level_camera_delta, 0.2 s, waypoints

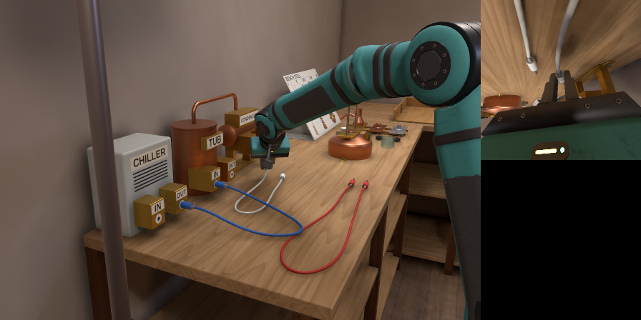R 79 397 1240, -4 77 63, -100 1 -7, 14. Camera 443, 0 29 96, 100 1 0

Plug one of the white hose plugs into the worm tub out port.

R493491468499468501487
